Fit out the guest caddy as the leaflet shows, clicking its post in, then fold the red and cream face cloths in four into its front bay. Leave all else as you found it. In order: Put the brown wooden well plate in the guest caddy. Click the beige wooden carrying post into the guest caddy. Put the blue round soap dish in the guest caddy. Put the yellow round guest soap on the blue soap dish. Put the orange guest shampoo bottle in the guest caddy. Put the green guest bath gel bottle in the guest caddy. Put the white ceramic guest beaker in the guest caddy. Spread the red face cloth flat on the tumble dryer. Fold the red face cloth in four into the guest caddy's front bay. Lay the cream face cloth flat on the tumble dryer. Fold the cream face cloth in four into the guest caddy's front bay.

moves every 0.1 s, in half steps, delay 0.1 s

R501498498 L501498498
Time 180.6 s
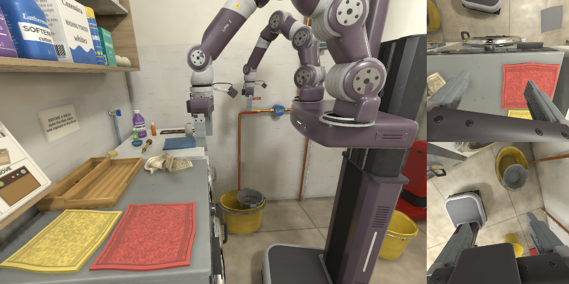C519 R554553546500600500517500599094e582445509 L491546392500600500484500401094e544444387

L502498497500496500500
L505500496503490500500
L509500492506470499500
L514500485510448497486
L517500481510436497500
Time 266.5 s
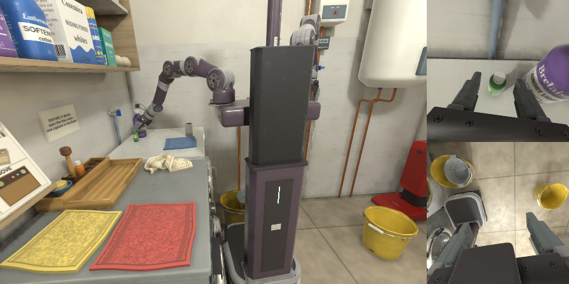C519 R652553567500600500599500514094e626445529 L363580559424564509512500599056e446490527

L475528503502502501500
L484516501
L493506500
L497500500500500500460
L500498500500500500460
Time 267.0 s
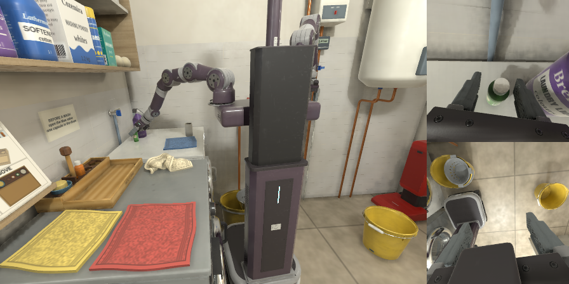C519 R652553567500600500599500514094e625445529 L357586559424564510513500599038e443501526

L500500500500500500462
L501500498
hold
hold
L501484498
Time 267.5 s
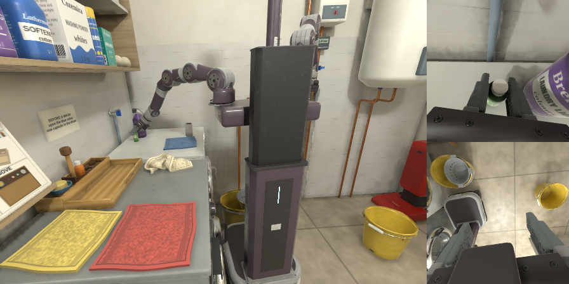C519 R652553567500600500599500514094e626445529 L357586560424564510513500599030e443501526

L502468494
L499456472502492501500
L499458442500484500500
L499462406500474500500
L498468378500464500500
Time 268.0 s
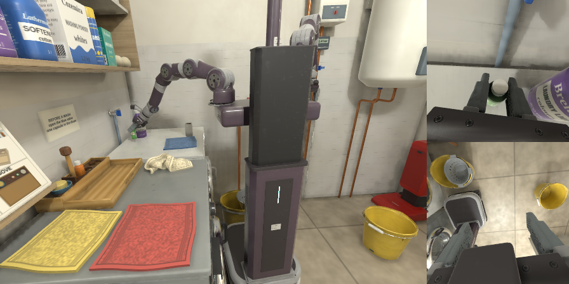C519 R652553567500600500599500514094e625445529 L357577549423564503503499600030e443490523

L498474368500460500500
L498478368498460499500
L498478368497460500500
L499478369497460500500
L501480367500460500500
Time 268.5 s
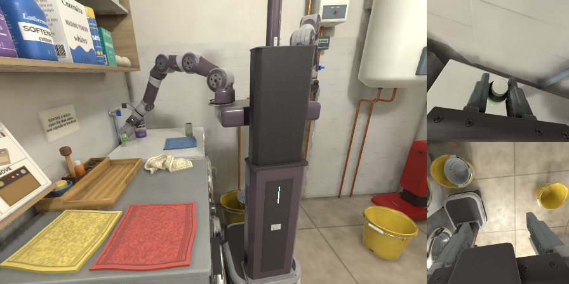C519 R652553567500600500599500514094e626445529 L357572519426564480473500596030e441483514

L500480372500460500500
L501478367500460500500
L500478364500458500500
L501480363498458499500
L502482368497460500500
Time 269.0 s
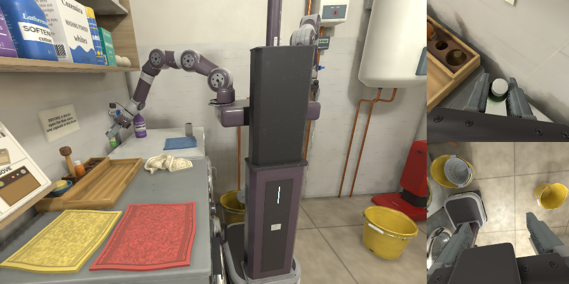C519 R652553567500600500599500514094e626445529 L357568485438565456442499581030e437479502

L503482371499462502500
L502486376499462502500
L501488370500460500500
L499496369500460500500
L493510384500470500500
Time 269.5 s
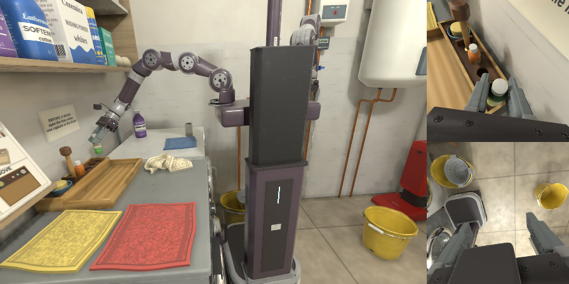C519 R652553567500600500599500514094e626445529 L357565449459565436416499554030e432482485

L486524409499482502500
L484528442499492502500
L488522466
L494512485
hold
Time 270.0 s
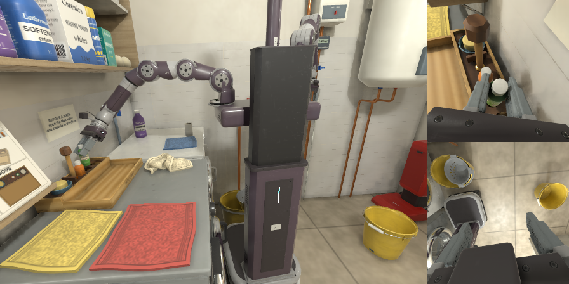C519 R652553567500600500599500514094e626445529 L354571434465565432411500546030e430493478

hold
hold
hold
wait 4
L502500501
L504502501
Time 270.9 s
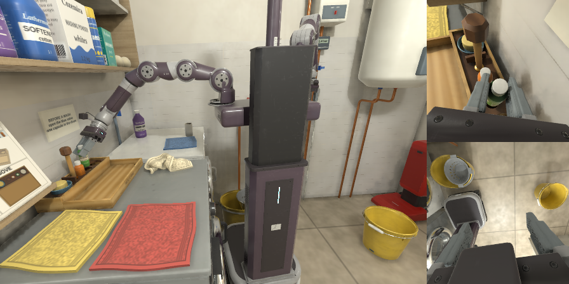C519 R652553567500600500599500514094e625445529 L354571434464565432411499546030e430493478

L504508501501500498500
L503510500
L503516500
L503518500500500500500
L503524500
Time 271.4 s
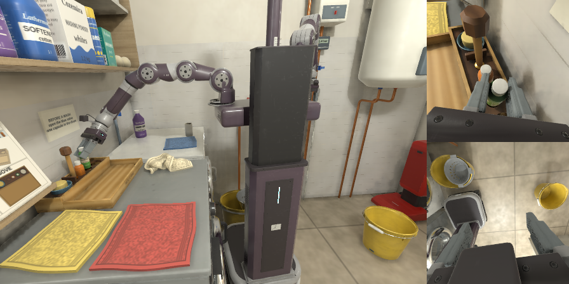C519 R652553567500600500599500514094e626445529 L354575434465565433411500546030e429496478

L503526500
L502530501
L503532500
L503526500
L503518500
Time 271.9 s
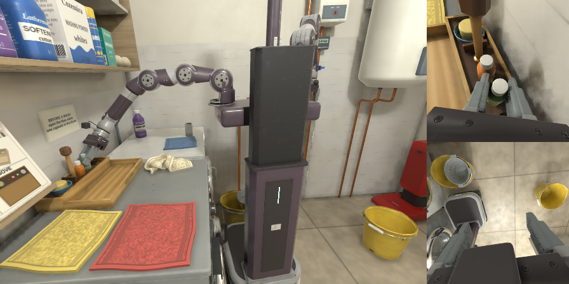C519 R652553567500600500599500514094e626445529 L354583434465565433411500546030e429503478

L502514501
hold
L500504497
hold
hold
